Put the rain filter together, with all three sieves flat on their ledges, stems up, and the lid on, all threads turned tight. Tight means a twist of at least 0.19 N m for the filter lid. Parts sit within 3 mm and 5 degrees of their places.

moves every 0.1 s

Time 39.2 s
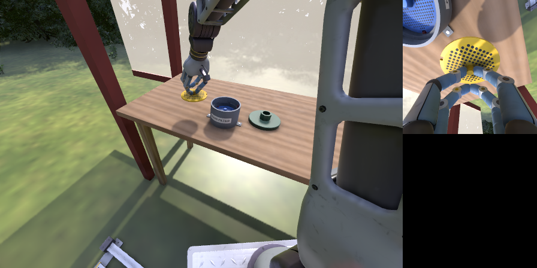C542 R492565395482592534412500452008t518489646i518513646m482505644r482494644e532477290 E497542

R549493487500497500500
R549496487500497499500
R548499487499497499500
R545501487499497500500
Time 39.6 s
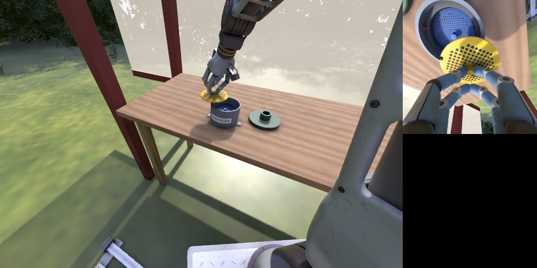C542 R513563389480592533415500447008t518489646i518513646m482505644r482494644e540474282 E497542

R533507491500498500500
R519512495
R508510498
R502504499
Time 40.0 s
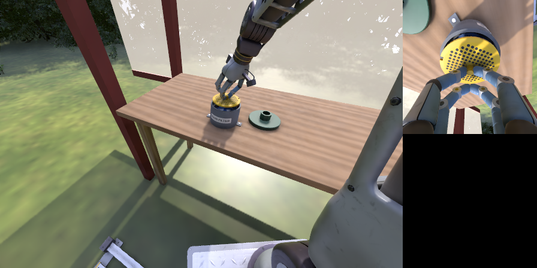C542 R523567387479592532416500446008t518489646i518513646m482505644r482494644e543473280 E497542

hold
hold
R499504500499499500500
R499509499
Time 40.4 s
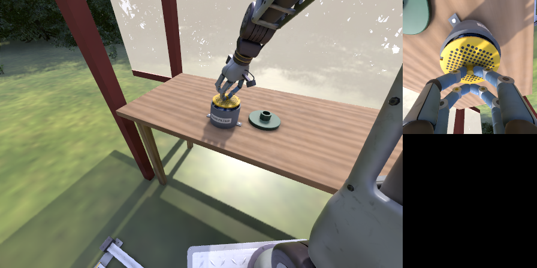C542 R523568386479593532416500445008t518489646i518513646m482505644r482494644e543473280 E497542

hold
R500502500
hold
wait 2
R500501500
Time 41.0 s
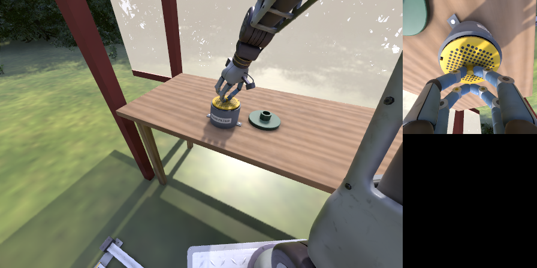C542 R523570386479593531416499445008t518489646i518513646m482505644r482494644e543473281 E497542

R500503500
R500505500
R500507499
R500508499
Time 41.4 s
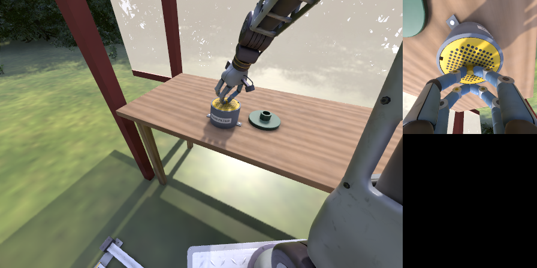C542 R523572386479593531416499445008t518489646i518513646m482505644r482494644e543473282 E497542

R500508500
R500508501
R500509500
R500508500
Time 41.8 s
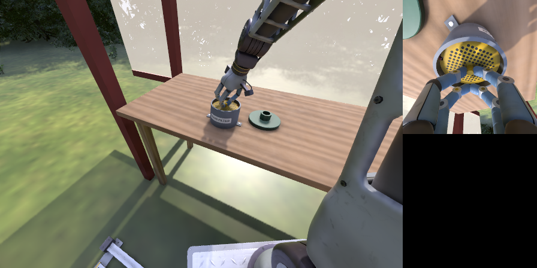C542 R523576386479593531416499445008t518489646i518513646m482505644r482494644e543474283 E497542

R500505500
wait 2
Rt500507497i500490496m500493497r500507497
Rt501500500i500499500m500499500r500501500
Rt500499500i500501500m500501500r500499500
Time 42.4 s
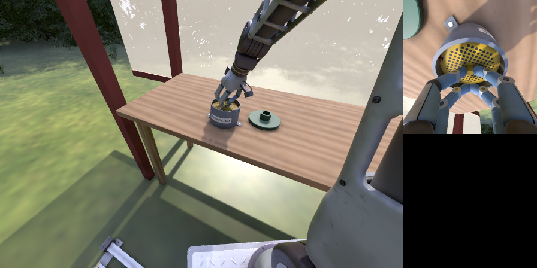C542 R523576386479593531416500445010t518488646i518514646m482506644r482493645e543474284 E497542

Rt500499500
Rt500499500i500501500m500501500r500499500
Rt500499500i500501500
Rt500495500i500505500m500505500r500495500
Rt500491500i500509500m500510501r500490501
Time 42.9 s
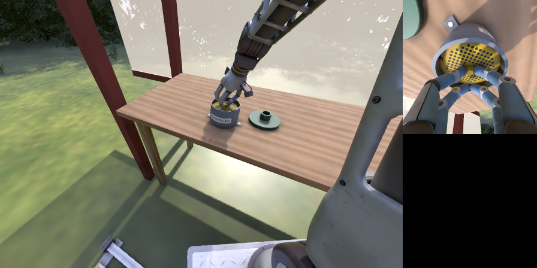C542 R523576386479593531416500445013t518486646i518515646m482508644r482491645e543474284 E497542

Rt500490500i500510500m500511501r500490501
Rt500492501i500509501m500508502r500492502
Rt500495500m500505501r500495501
Rt500498501i500503501m500503501
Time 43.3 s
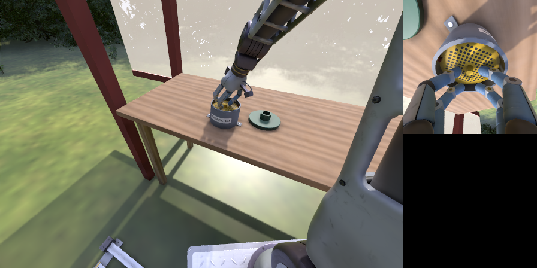C542 R523576386479593531416499445031t518477646i518524646m482519646r482481646e543474284 E497542

Rt501500500i500500501m500500501r500501500
Rt500507499i500492498m500492498r500508498
Rt500512496i500484495m500484494r500515494
Rt500514495i500480493m500482492r500518493
Rt500497501i500503502m500508502r500492502
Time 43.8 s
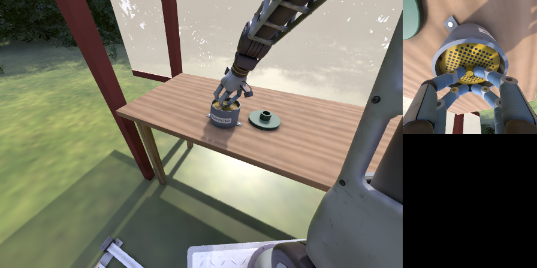C542 R523577386479593531416499445013t518485644i518514644m482510643r482490643e543474284 E497542

Rt500492503i500509504r500487505
Rt500492503i500510504
Rt500495502
hold
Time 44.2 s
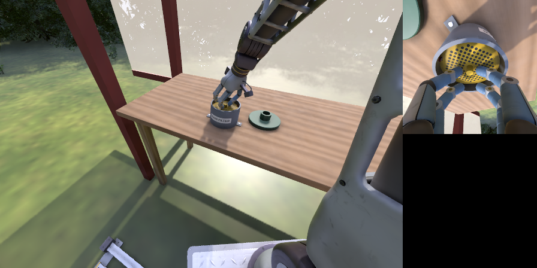C542 R523576386479593531416499445024t518479646i518519646m482520646r482481647e543474284 E497542

R502493500t500494501i500508501m500504500r500495500
R506478499499500499500t500490501i500513501m500507500r500492500
R519471499496500498500t500491500i500511500m500510500r500490500
R536479499493501496500i500506499r500492500
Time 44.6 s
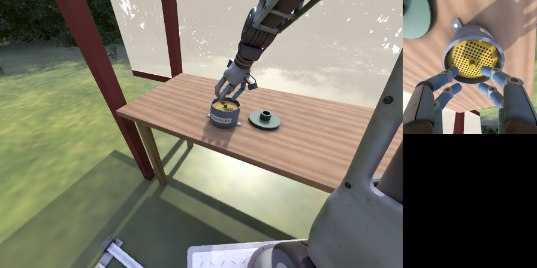C542 R526569386480594529416499445044t518470647i518530647m482526646r482474647e544473281 E497542

R548491498491502494500t500498499
R552497498490502493500
R552502498490501493500m500501500
R551508498490501493500
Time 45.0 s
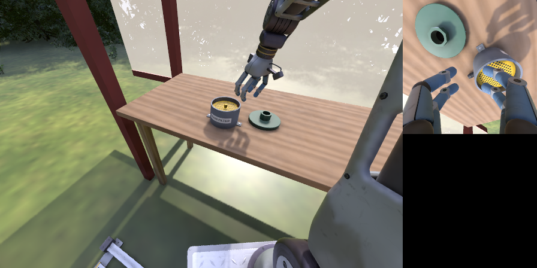C542 R548567385489598516415499447047t518468647i518532646m482531646r482469647e548475286 E497542

R550513498490502493500
R548520498490502493500
R537524498492501494500
R522525499
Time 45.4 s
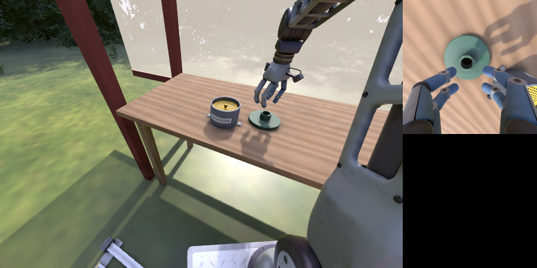C542 R566573383498600503414500449048t518468647i518532646m482531646r482469647e554479295 E497542

R509519500498500498500
R503510500
hold
hold
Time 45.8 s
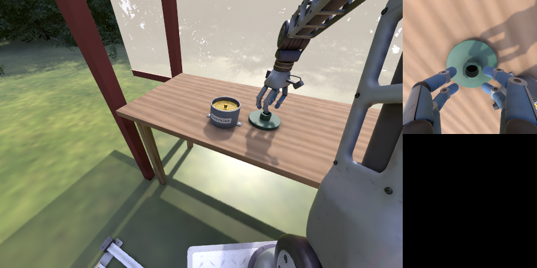C542 R570580383500600500414500449048t518468647i518532646m482531646r482469647e555480298 E497542

hold
R498506497t500501500i500498500m500498500r500502500
R497513494t500505499i500493499m500493499r500508498
R498516496t500501500i500499500m500499500r500502500
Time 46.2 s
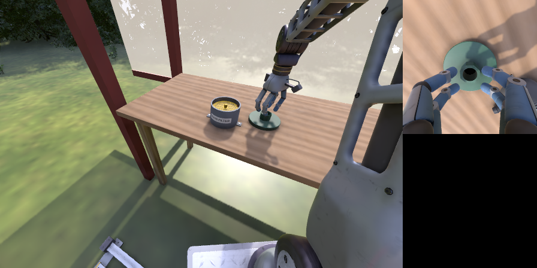C542 R570583382500600500414500449042t518471646i518529646m482528646r482473646e554480298 E497542

R499516499m500501500r500498500
R500516500r500496501
R500514500
R500508500
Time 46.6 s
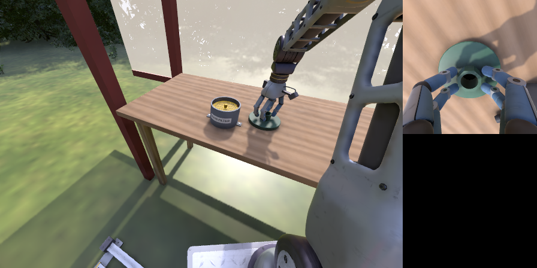C542 R569590382500600500414500449045t518470646i518530646m482530646r482470647e555482300 E497542

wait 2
Rt500502500i500499500m500499500r500502500
Rt500505500i500495500m500495500r500506500
Rt500508500i500492500m500492500r500509500
Rt500505500i500490500m500490500r500505500
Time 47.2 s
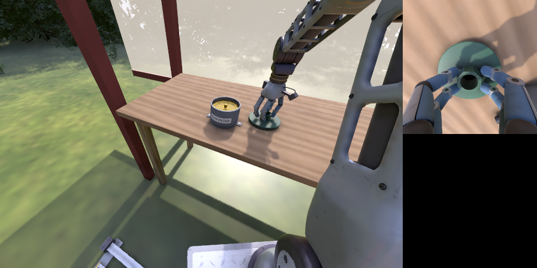C542 R569590382500600500414500449037t518474647i518527646m482526646r482474647e555482300 E497542

Rt500505500i500495500m500496500r500505500
Rt500499500i500501500m500496500r500504500
Rt500509497i500489496m500490497r500513496
Rt500516494i500478491m500480492r500521491
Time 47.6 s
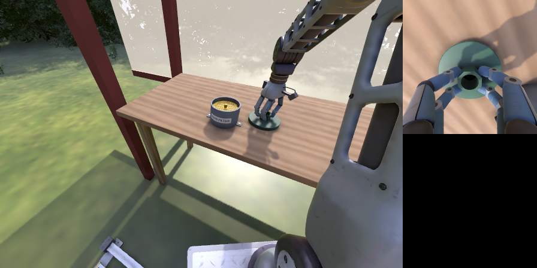C542 R569590382500600500414500449032t518476647i518524646m482521646r482479647e555482300 E497542

R500499500t500517494i500475491m500479491r500522491
R500490500r500520492
R500480500i500477492
R500478500
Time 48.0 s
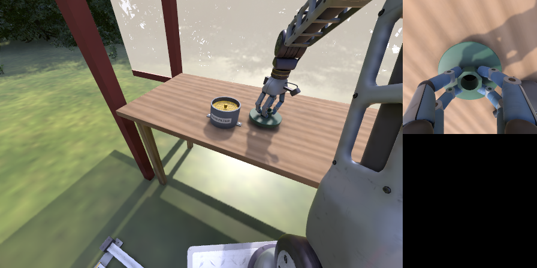C542 R569584382500600500414500449028t519478646i518522646m482519645r482481646e554481298 E497542

R500483500
R500491500t500517494i500474490m500478491r500522491
Rt500520492i500471488m500475489r500525489
Rt499522491i500468486m500473487r500528487
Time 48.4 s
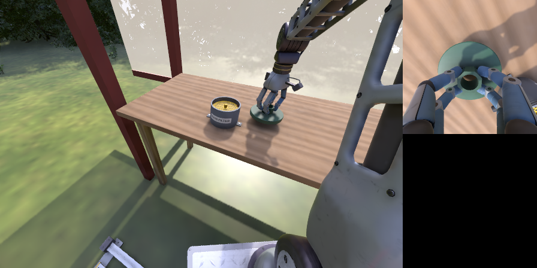C542 R569581382500600500414500449028t519478646i518522646m482518645r482481646e554480297 E497542

R500499500
R499497500500499500500
R494487500500493500500
R487476501500487500500
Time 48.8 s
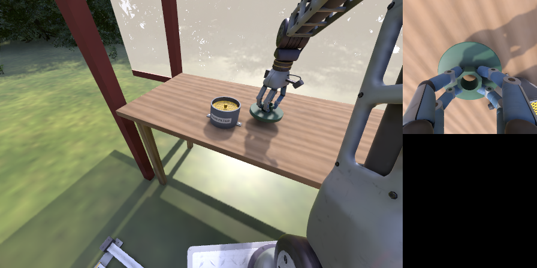C542 R568577382500600500418500443027t519479646i518522646m482518645r482481645e554479296 E497542

R483471501499484500500
R481472501499483500500
R479474501500483500500
R476478501500483500500
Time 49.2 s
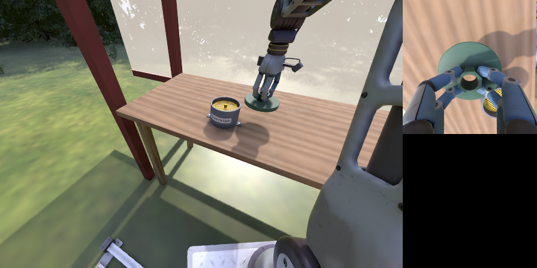C542 R559566382500600500435500424027t519479646i518522646m482518645r482481645e550478292 E497542

R473484501500483500500
R470488501500482500500
R467493501500482501500
R465497501500483501500
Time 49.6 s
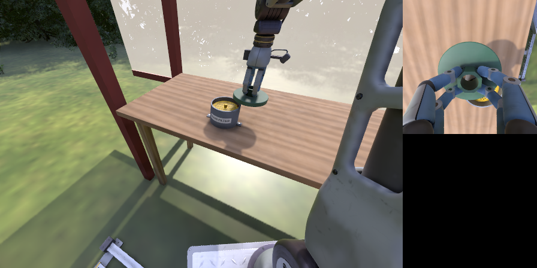C542 R546561382500600500457500410027t519479646i518522646m482518645r482481645e546477291 E497542

R464499502500483500500
R464500502500483500500
R464500501500483500500
R465500501500484501500
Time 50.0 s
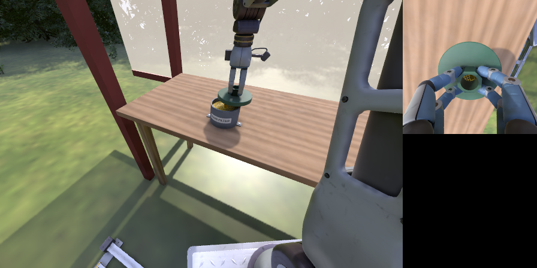C542 R532561383500600500478500402027t519479646i518522646m482518645r482481645e541477292 E497542

R473506501500487501500
R484512501500492500500
R493509500500496500500
R498503500
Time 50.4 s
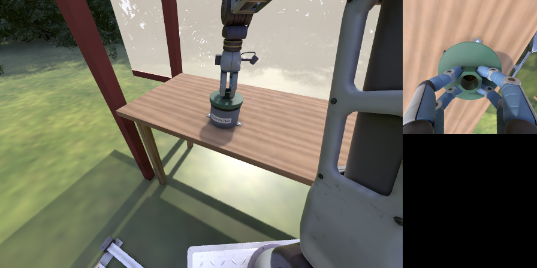C542 R524565383500600500492500400027t519479646i518522646m482518645r482481645e538478293 E497542

hold
hold
R501505500
R501509499
R500511499
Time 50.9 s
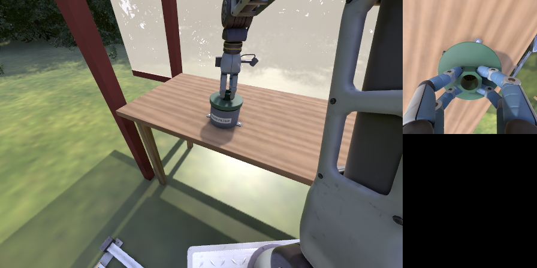C542 R524567383500600500492500400027t519479646i518522646m482518645r482481645e538478294 E497542

R500509499i501469486m501474488r501527488
R500505500
R500501500
Ri501469486m501474488r501527488
Ri501469486m501474488r501527488
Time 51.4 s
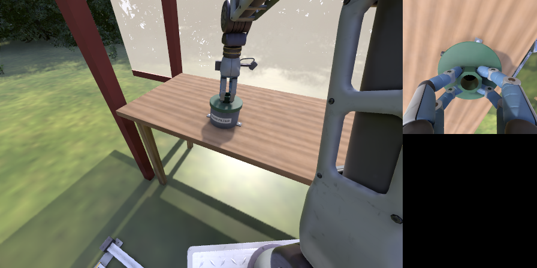C542 R524569383500600500492500400027t519479646i518522646m482518645r482481645e538479294 E497542

R500501500500503500500i501469486m501474488r501527488
R500501500500521500500i501469486m501474488r501527488
R500501500500541501500i501469486m501474488r501527488
R500501500500551501500i501469485m501474488r501527487
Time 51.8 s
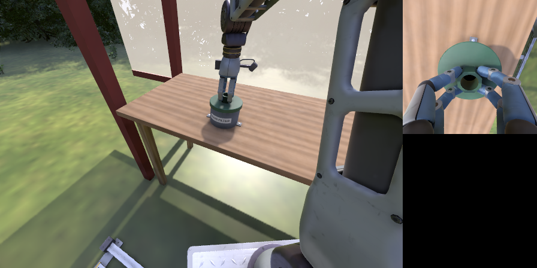C542 R524569383500600500462500407027t519479646i518522646m482518645r482481645e538478294 E497542

R500501500500552500500i501469485m501474488r501527487
R500501500500552500500i501469486m501474488r501527488
R500501499500552501500i501469486m501474488r501527488
R500501499500552501500i501469486m501474488r501527488
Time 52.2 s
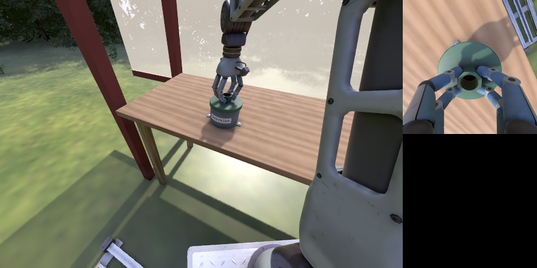C542 R524569383500600500408500460027t519479646i518521646m482518645r482481646e538479294 E497542

R500501499500553500500i501469485m501474488r501528487
R500501499499553500500i501469485m501474488r501528487
R499501499500552501500i501469485m501474488r501528487
R499501498500552501500i501469486m502474488r502527488
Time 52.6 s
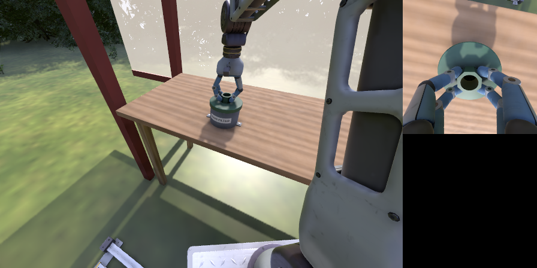C542 R524569383501600500407501536027t519479646i518521645m482518645r482481646e538479295 E497542

R499501498500552500500i501469486m502474488r502528487
R498501499500552500500i502469486m502474488r502527488
R498501499500552500500i502469486m502474488r502527488
R498501499500552501500i502469486m502474488r502528488
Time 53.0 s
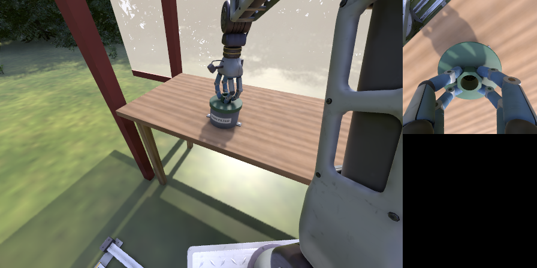C542 R524569383501600499459501591027t519479646i518521645m482518645r482481646e538479295 E497542

R498501499501552500500i502469486m502474488r502528488
R498501499501553500500i502469486m502474488r502527488
R497501499500553500500i502469486m502474488r502527488
R497501500500552500500i502469486m502473488r502527488
